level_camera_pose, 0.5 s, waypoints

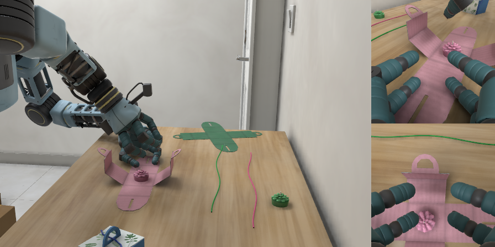R -64 311 872, 66 75 -1, -2 0 -100, 33, tips 19 -25 109, 19 25 110, -19 24 109, -19 -24 109. L -95 360 972, 38 21 -90, -92 -1 -39, 32, tips 19 24 131, 19 -24 131, -19 -24 131, -19 24 131. Base. Camera 1237, 0 27 96, 100 -1 0
R484578468566575499498500400033t500500500i500500500m500500500r500500500 L476590493538521410408499461032t500500500i500500500m500500500r500500500 B500500500

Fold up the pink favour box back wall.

R480577457552579534556498417033m500500499r500500499 Lm500498501
